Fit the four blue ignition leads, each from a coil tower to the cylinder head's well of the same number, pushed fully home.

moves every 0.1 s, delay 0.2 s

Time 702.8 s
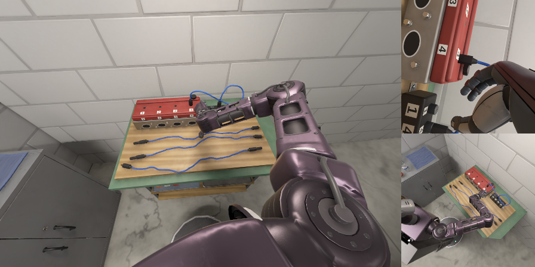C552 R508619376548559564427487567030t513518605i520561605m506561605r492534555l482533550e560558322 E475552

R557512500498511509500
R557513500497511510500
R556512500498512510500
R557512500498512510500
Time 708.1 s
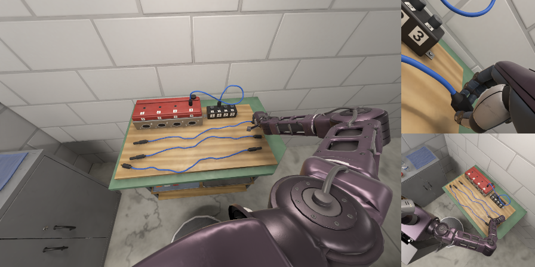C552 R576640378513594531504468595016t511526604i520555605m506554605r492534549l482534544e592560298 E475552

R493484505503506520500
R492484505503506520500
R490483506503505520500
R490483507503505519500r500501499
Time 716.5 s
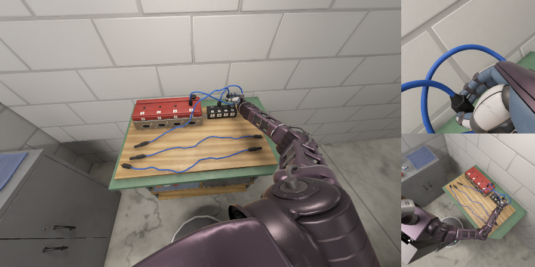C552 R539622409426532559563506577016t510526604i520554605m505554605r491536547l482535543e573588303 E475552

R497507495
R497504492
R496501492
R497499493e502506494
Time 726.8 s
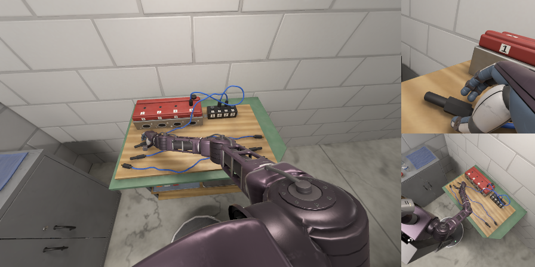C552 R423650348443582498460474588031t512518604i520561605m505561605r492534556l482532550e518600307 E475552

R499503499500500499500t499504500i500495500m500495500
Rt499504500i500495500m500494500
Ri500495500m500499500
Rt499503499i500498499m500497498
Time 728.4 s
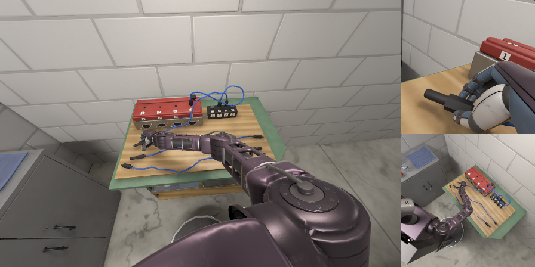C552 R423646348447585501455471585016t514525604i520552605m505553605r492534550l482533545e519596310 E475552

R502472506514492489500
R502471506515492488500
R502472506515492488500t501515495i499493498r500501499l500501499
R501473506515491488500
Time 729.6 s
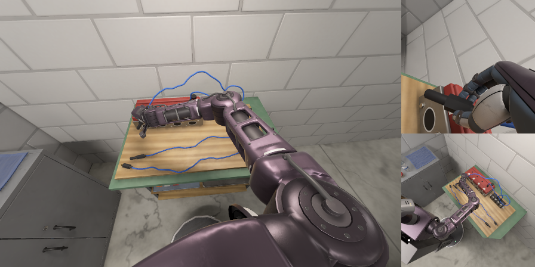C552 R427617361482588543417463541015t514525604i520552605m505553605r492535547l482535543e519566324 E475552

R505483516515492488500
R507486519515492488500
R508490523515492488500e496484501
R509494526515492488500e496487500
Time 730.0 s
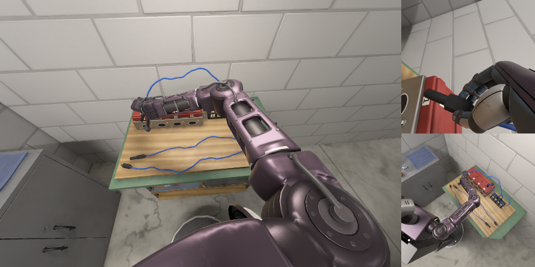C552 R429609368490580559408471524015t514525604i520552605m505553605r492535547l482535543e518558325 E475552

R510497529514491488500
R511499531514491488500
R511501531514492489500
R510504529514493490500t500515495i499492497m500493498r499501499
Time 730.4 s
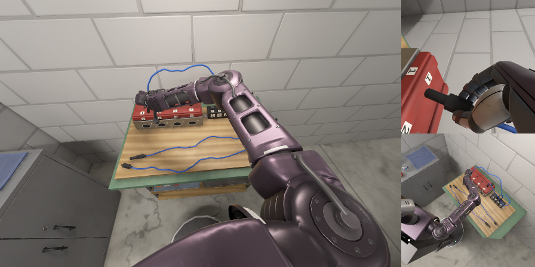C552 R433606379495568573402483509015t514525604i520553605m505553605r492535547l482535543e517553326 E475552

R509506524511494491500
R507507520509496493500
R505506513506497496500
R503506506
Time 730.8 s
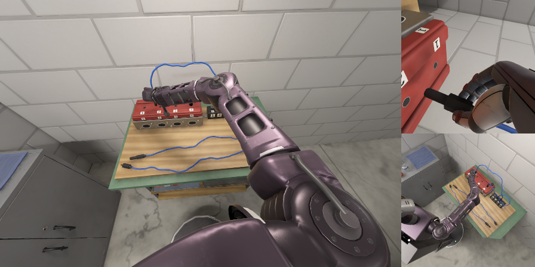C552 R438607392495554584400497496015t514525604i520553605m506553606r491536547l482535543e514554325 E475552

R502503503501500499500
hold
R499499499
hold
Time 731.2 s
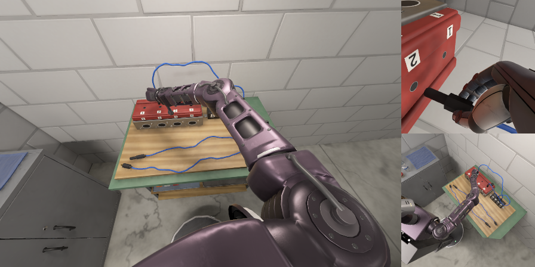C552 R439610396495550586400501494015t514525604i520553605m506553606r491536547l482535543e513558324 E475552

hold
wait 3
R499498498
hold
hold
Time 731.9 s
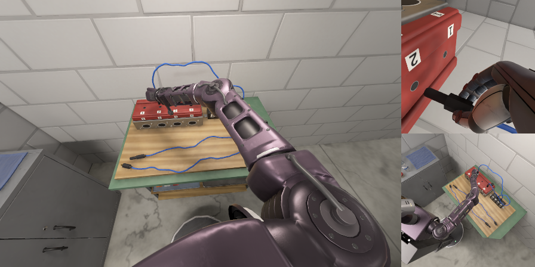C552 R439610396495550587400501494015t514525604i520553605m506553606r491536547l482535543e513558324 E475552

hold
R500504498501499500500
R501508498
R501510498
R500509498
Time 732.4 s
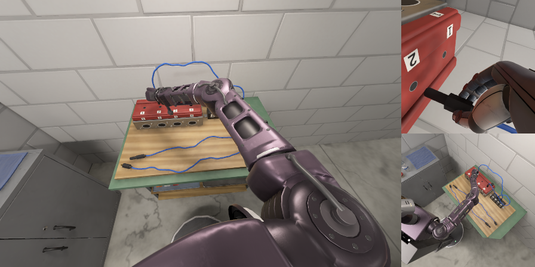C552 R439610396495550587400501494015t514525604i520553605m506553606r491536547l482535543e513558324 E475552

R499508498
R499507498
R499506498
R499505498
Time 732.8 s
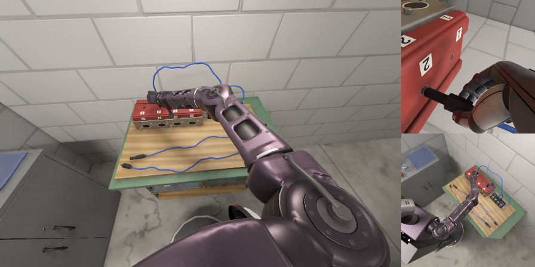C552 R439615396495549587400501493015t514525604i520553605m506553606r491536547l482535543e513563323 E475552

R500503499
Rt499514496m499492497
hold
hold
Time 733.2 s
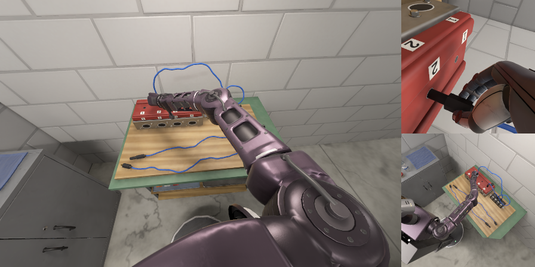C552 R439617396495549587400501493015t514525604i520553605m506553606r491536547l482535543e512565323 E475552

R499500498t500521492i499489496m500490495
R499501498t500523491i499488496m500489495
R499503498t500524491i498487496m500488495
R500504499
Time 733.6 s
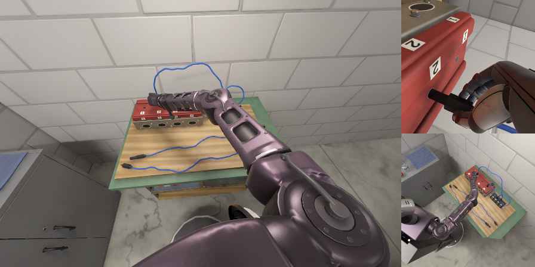C552 R439617396495549587400501493015t514525604i520552605m505553605r491536547l482535543e512565323 E475552

R500505499
R500506500t501524490
R500508500t502526489i498487495m499487494
R501510500t503529487i498485494m498486493
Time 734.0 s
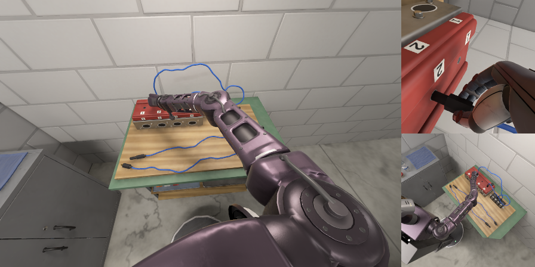C552 R439618396495549587400501493015t513525604i519552605m506553606r491536547l482535543e511567322 E475552

R500512500t503531485i498483493m498484492
R500511501t504533484m499483492
R500512501
R500515501i498482493
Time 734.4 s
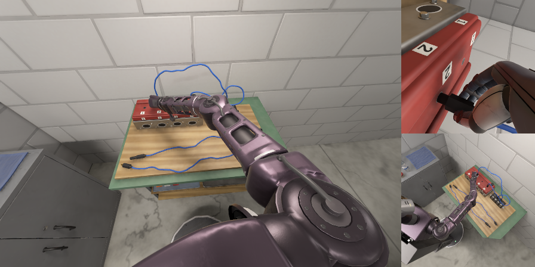C552 R439621396494549587400501493014t512526604i519552605m504553606r491536547l482535543e510569322 E475552

R501518501
R501520501
R501520502
R500513502
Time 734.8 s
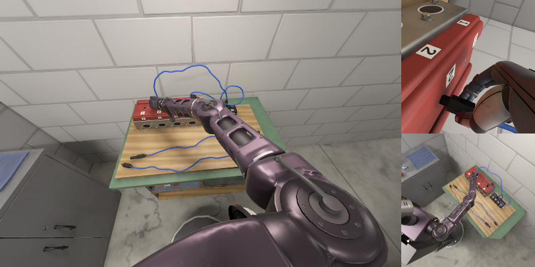C552 R438622397494548588400500493014t510525604i518551605m508552605r491536547l482535543e508572322 E475552

hold
R501511502
hold
hold
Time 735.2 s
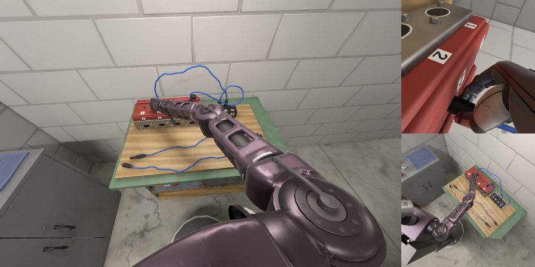C552 R438625397494548587400500493014t511525604i518551605m508551605r491536547l482535543e507575320 E475552

hold
hold
R501509502t506532485i499485494
R501506501t504524491i500489496m497489495
R500503500t501508498i500496499m499496499
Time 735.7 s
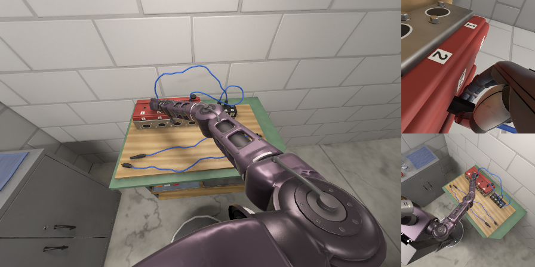C552 R438625397494548587400500493014t511525604i518551605m508551605r491536547l482535543e507575320 E475552

R500500499t500499500i500501500m500501500
R500498499t500497500i499503500m501503500
R500497499t500496500i499505500m501505500
R500497498t501493500i500510500m500509500r500499503l500500502
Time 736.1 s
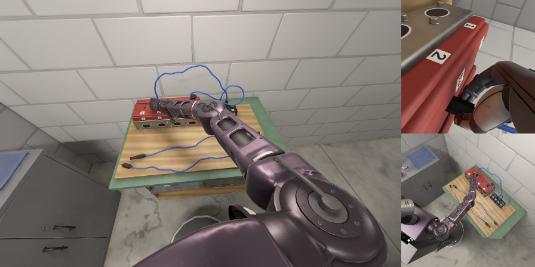C552 R439624396494549587400501493017t511522605i518552605m508553606r491536547l482535543e509573320 E475552

R500496495t501495500i501507500m499507500l500499503
R500494491t501498500r500498506l501498505
R500491487i501501500m498500500r500500504l500499503
R500488483t501501500r500500503
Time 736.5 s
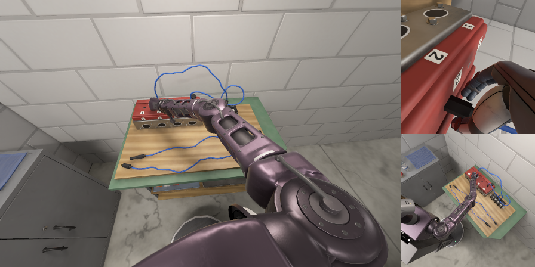C552 R439623395495549587400501493031t512517604i519560605m507561605r491535549l482534545e510571321 E475552

R501485481r500500502l500500501e516480508
R501485484l501500501
R500487488r500500502l501500501
R499493493l500500501
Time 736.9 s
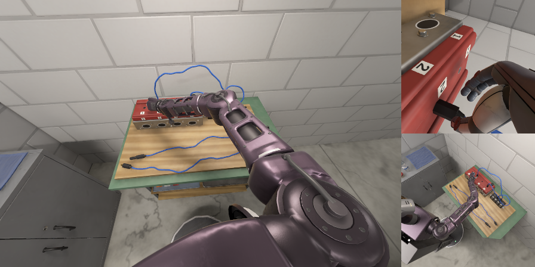C552 R439618389495549587400501493031t512518604i519561605m506561605r491534553l482533548e516566323 E475552

Rr500500501l500500501
R500499499r500499501l500500501
hold
Rl501500501
R502500497500501500500
R506500494500503501500
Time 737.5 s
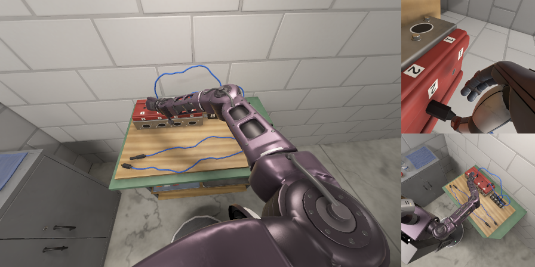C552 R439616387495549587400501493030t513518604i519561605m506561605r491534555l482533549e518562325 E475552

R513500488500505502500
R522499481499508504500
R532499475498512505500
R540500471498515506500
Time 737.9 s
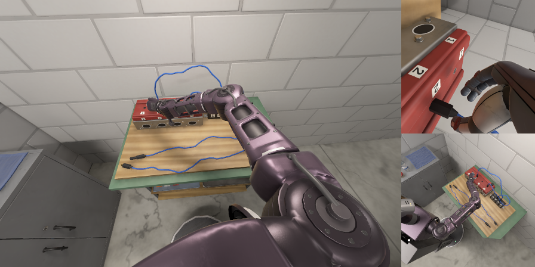C552 R442616385497549587400500497030t513518604i519561605m506561605r491534556l482533550e522563325 E475552

R545501472498517507500e537505499
R549503475497518508500e539508496
R553505481497519507500e538508494
R555507486497518507500e538509492
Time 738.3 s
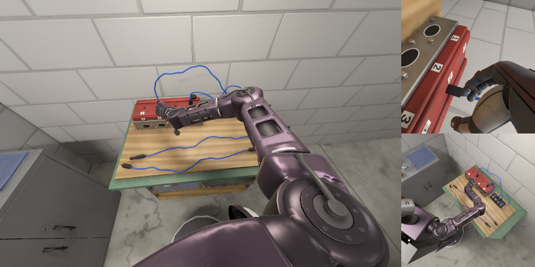C552 R457616375509552585402492515030t513518604i519561605m506561605r491534556l482533550e536565326 E475552

R556508491498518507500e536506491
R557510493498518507500
R557509494498519507500
R558509494497519507500
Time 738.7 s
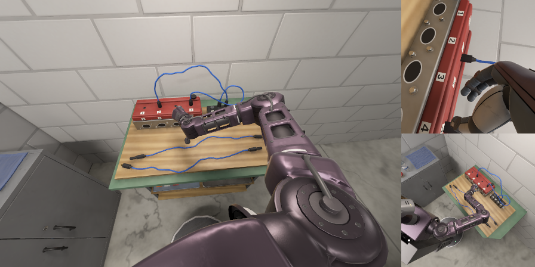C552 R479619369523557579410483539030t513518604i519561605m506561605r491534556l482533550e551568323 E475552

R557508494497518508500
R558509494497518507500e533498484
R558509494498518507500e531496484
R557509494498518507500e530495483
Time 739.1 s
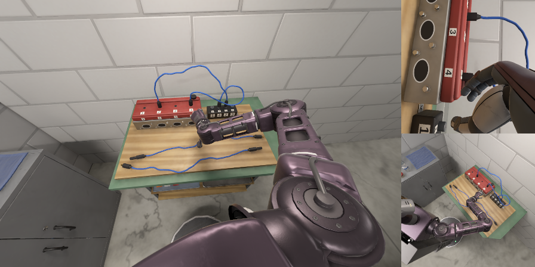C552 R502623367536563569425476561030t513518604i519561605m506561605r491534556l482533550e565570317 E475552

R556509494497518507500
R557508495497519507500
R558508495497518507500
R558508495498518507500
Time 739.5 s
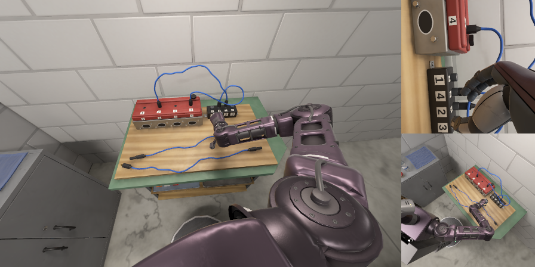C552 R526626365544570556445472578030t513518604i519561605m506561605r491534556l482533550e578568310 E475552

R558508495498518508500
R558508494497518508500
R556510495497518507500
R553513495497518507500
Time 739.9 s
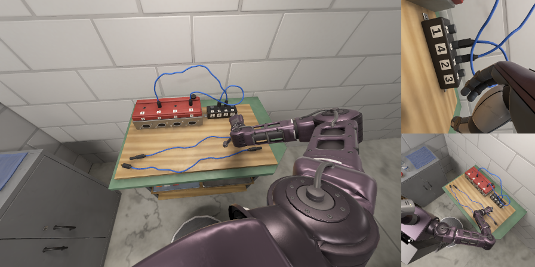C552 R549630362549576542469470590030t513518604i519561605m506561605r491534556l482533550e588565302 E475552

R547517496498517506500
R538517497498514506500
R527516498498511504500
R517513498499507503500
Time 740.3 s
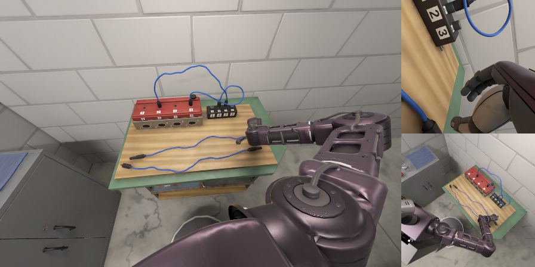C552 R571636360549583527495472596030t513518604i519561605m506561605r491534556l482533550e593561296 E475552

R508509499500504501500
R503504499
hold
hold
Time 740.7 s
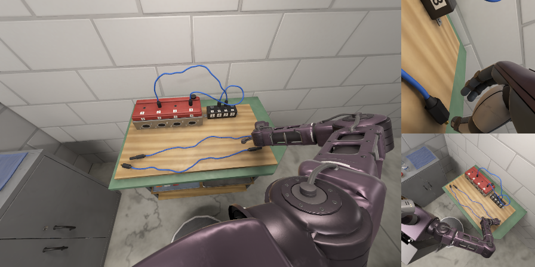C552 R579641360548586520507474596030t513518604i519561605m506561605r491534556l482533550e594562296 E475552

hold
hold
R499500500
R498500501
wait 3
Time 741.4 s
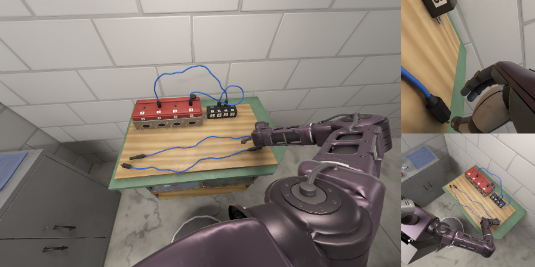C552 R580642360548585520507474596030t513518604i519561605m506561605r491534556l482533550e593563296 E475552

R499503499500500501500
R498506499e497500504
R497511499499499501500
R496514500
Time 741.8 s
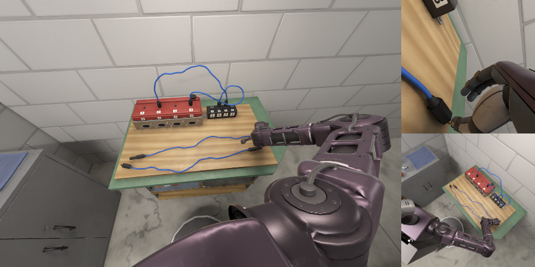C552 R579643360547586520508474596030t513518604i519561605m506561605r491534556l482533550e593563296 E475552

R497516499500499500500
R498513499
R499509499
R499506499t500505500i500495500m500494500
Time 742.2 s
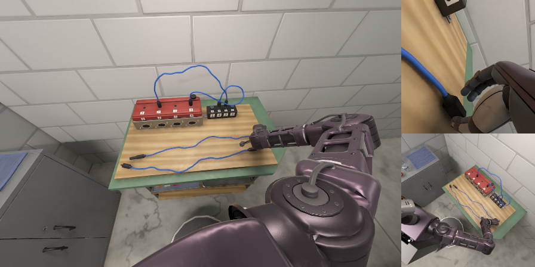C552 R578648360547586520506474596030t513518604i519561605m506561605r491534556l482533550e591565298 E475552

R499504500
Ri500495500m500494500
Rt502504500i500495500m500494500
Rt502504500i501500500m500494500
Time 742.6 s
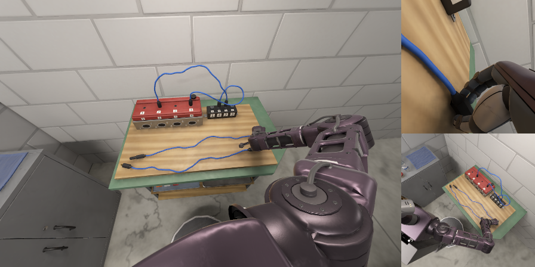C552 R578651360547586520506474596022t511521604i519557605m506556606r491534556l482533550e590567299 E475552

Rm500500499
Rt502504499i500497499m499497498
Rt503513496i499492498m499493496r500500498l500500498
Rt503520493i498488497m499488495
Rt503521492r500500497
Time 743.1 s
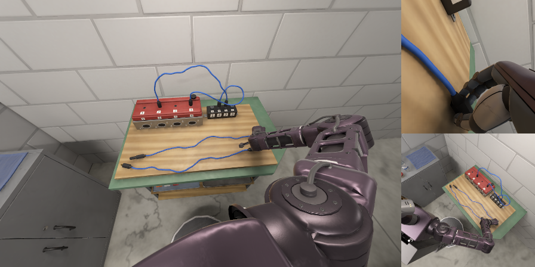C552 R578651360547586520506474596019t511523604i520556605m506554605r491534556l482533550e590567299 E475552

R499499499t503520493i498489497m500488496l501500498
R499497499500500501500r500500498
R499493500501500503500m499488495r500500498l501500498
R499487501502501505500t502513496i499492497m499491496r500500498l500500498
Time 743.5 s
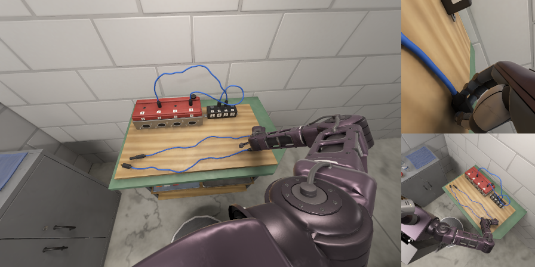C552 R578651360547586520506474596016t511525604i520554605m505553605r491534553l482533548e590567299 E475552

R498483503503503508500r500500498
R496481506504504511500r500500498l500500498
R495480509505504514500i500493498m499492497r500500498
R494481510507504517500
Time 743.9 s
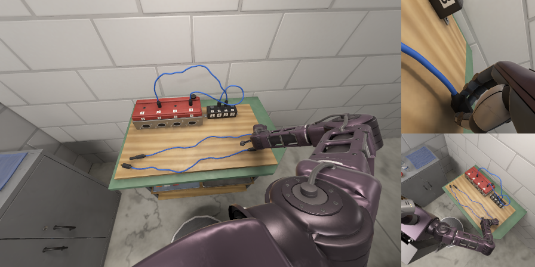C552 R578647360541589521510473596016t511524604i519553605m506552605r492533551l482533545e592564297 E475552

R494481512507505518500
R493482512507505518500r500501499l500501499
R493481513507505518500
R492483512507505519500
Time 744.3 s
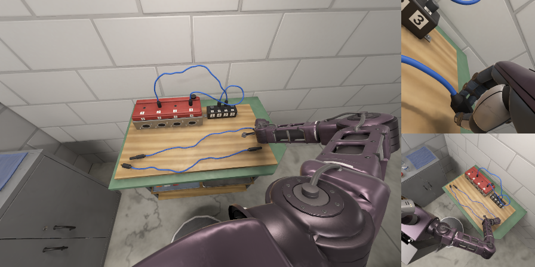C552 R575640365523594526522469592016t511524604i521553605m505552606r492533549l482533544e595560295 E475552

R492483514507505519500
R491483516507505518500
R489483518507505518500t502514496r500501499l500501500
R488484521507505518500
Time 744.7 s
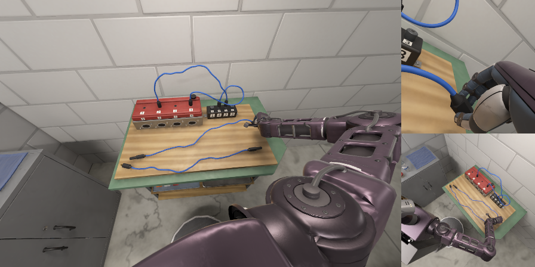C552 R572633370501594534537468587016t511524604i521553605m505552606r492534548l482534543e597558293 E475552

R486484523507505518500
R485485524507505518500
R485485524507505518500
R485485524508505519500m500492496r499501499
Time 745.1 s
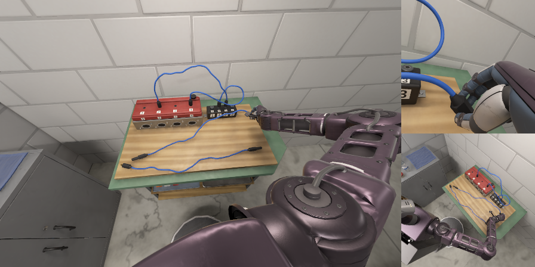C552 R567626379481588543550471581016t510524604i521553605m505552606r492535547l482535543e596558294 E475552

R485486523507505518500
R486488522507505518500
R486490522507506518500
R487494520507506518500
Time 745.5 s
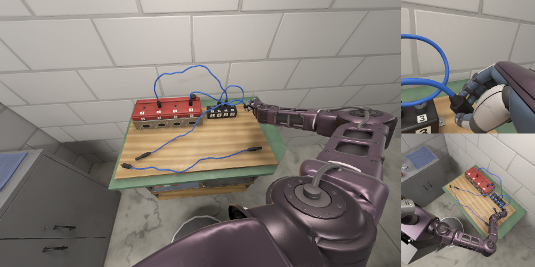C552 R561621389463576553562478575016t510524604i521553605m505552605r491536547l482535543e593560297 E475552

R488497518507505519500
R488499517508505519500e488520506
R488500516507505518500e488531501
R489502515507505517500e486538498
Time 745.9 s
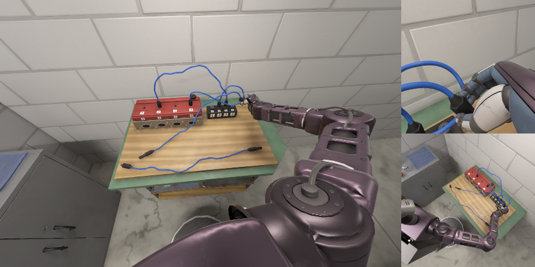C552 R555617398450560563572488569016t510524604i521552605m506552605r491536547l482535543e588564301 E475552

R491503514506504515500e485537497
R492502513505504512500t505516496i498494498m499491497e483530499
R493501510503503509500t504515496i498493498e485523501
R495501507502502506500t505517494i498492497m499490496e488515501
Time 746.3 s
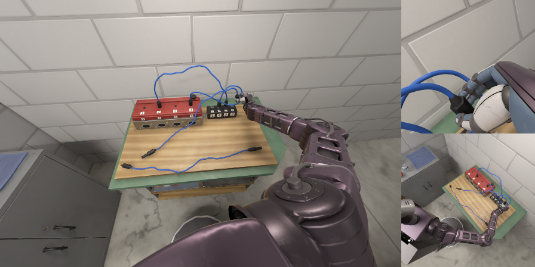C552 R551618404442541570577500564016t510524604i521552605m506552605r491536547l482535543e583578301 E475552

R496500504t505520493i499490497m499488495e492509501
Rt505522492i499489496m499487494
hold
hold
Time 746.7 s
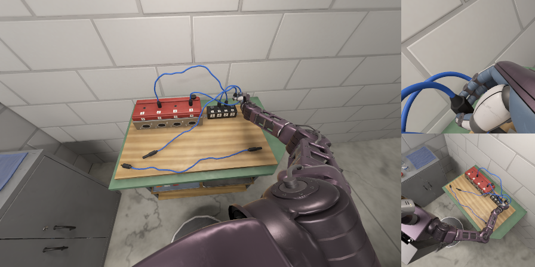C552 R549619408441534573579505561015t510524604i520552605m505552606r491536547l482535543e578585302 E475552

hold
hold
hold
hold
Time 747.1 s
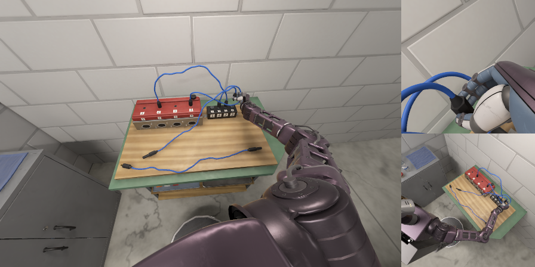C552 R549619408441534573579505561015t509524604i521552605m504552605r491536547l482535543e578585302 E475552

hold
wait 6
R499502499499499500500t505516495i498493498m501490496r500501500l500500499
R498506500498498500500
R497511500496496499500t505517495i498492498e495504502
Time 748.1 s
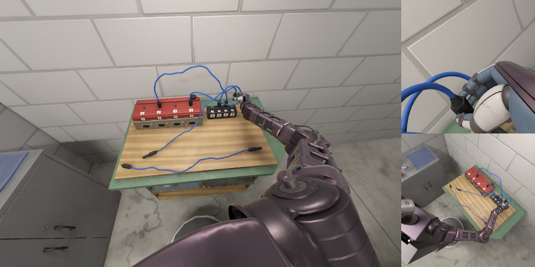C552 R549619408441534573579505561015t509524604i521552605m504552605r491536547l482535543e578585302 E475552

R497513500495496499500t505519494i498491497m499488495e494506502
R498512499496496499500t505522493i498489497m498487495
R499510498497497499500t505523492i498489496m498487494
R500506496
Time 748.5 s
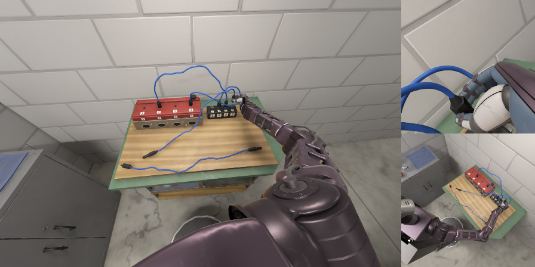C552 R548624408438538568576508565015t510524604i520552605m506552606r491537547l481535542e576586302 E475552

R501502494m500487494l500500501
R501500495t505520493i499490496m500488495e502504496
Rt505517495i500492497m500490496e499505497
R499502499
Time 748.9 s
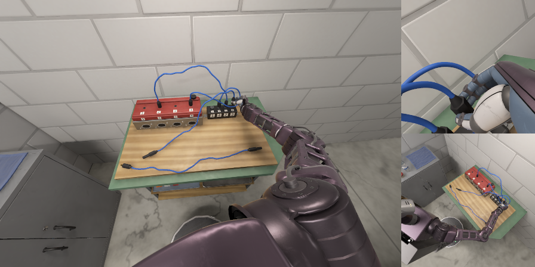C552 R548626407437540566575509566015t509524604i519551605m506552606r491537547l481535543e576586302 E475552

R499504499l501500500
R499505499e496507499
R499503499t504519494i498491497m499489495e497507499
Rt504517495i498492498m499490496e498504499
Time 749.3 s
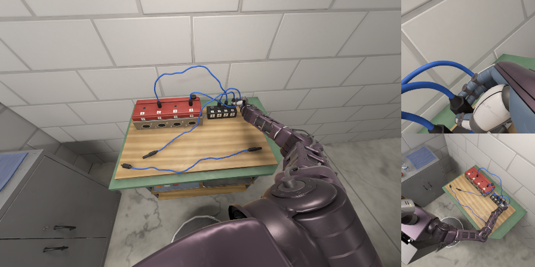C552 R549628407437540566575508566015t510524604i521551605m506552606r491537547l481535543e576588301 E475552

hold
hold
Rm498489496
hold
